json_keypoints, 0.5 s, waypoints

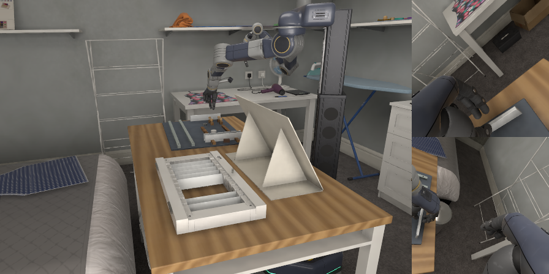R 398 -382 327, 0 0 -100, 100 0 0, 96, tips 15 -12 123, 21 106 124, 4 106 125, -13 107 122, -28 104 102. L 519 -240 88, -1 1 -100, -48 87 2, 13, tips 15 -33 124, 23 -61 125, 6 -61 125, -10 -40 66, -22 -39 60. Base. Camera 32 1495 490, 28 -91 -31, -96 -29 -2
{"right": {"points": [398.1, -382.0, 446.8, 340.4, -381.9, 326.6, 456.4, -381.9, 326.9], "thumb": [14.9, -12.1, 123.1], "index": [21.1, 105.7, 124.2], "middle": [4.0, 106.3, 125.3], "ring": [-12.5, 106.7, 121.6], "little": [-28.1, 104.4, 102.2]}, "left": {"points": [520.3, -242.0, 208.5, 511.1, -225.8, 88.8, 527.2, -254.9, 88.2], "thumb": [15.0, -32.7, 124.1], "index": [23.4, -61.0, 125.1], "middle": [6.1, -61.1, 125.0], "ring": [-10.1, -40.5, 65.8], "little": [-21.6, -38.8, 59.6]}, "base": [0.0, 0.0, 0.000]}

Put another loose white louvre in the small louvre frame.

{"right": {"points": [398.1, -381.3, 447.0, 340.5, -381.4, 326.9, 456.5, -381.3, 327.2]}, "left": {"points": [521.6, -244.9, 162.1, 513.5, -230.4, 42.0, 530.2, -260.4, 42.2], "thumb": [15.2, -32.7, 124.1], "middle": [6.1, -61.2, 125.0], "little": [-21.4, -38.8, 59.6]}}
